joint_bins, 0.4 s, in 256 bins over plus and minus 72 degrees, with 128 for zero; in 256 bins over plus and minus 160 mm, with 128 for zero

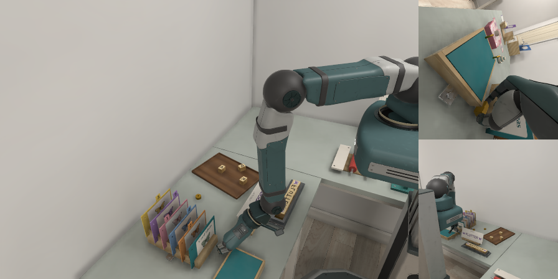R joints -39 81 104 -52 -46, 454 301 24, 51 -15 -85, 27 96 0, 14, tips 15 27 124, 15 69 125, 7 43 74. Torso joints 868. Camera 146 840 847, 45 -71 -54, -86 -50 -6

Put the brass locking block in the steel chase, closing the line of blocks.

128 126 130 128 128 0 129 135 126 129 123 126 128 128 125 128
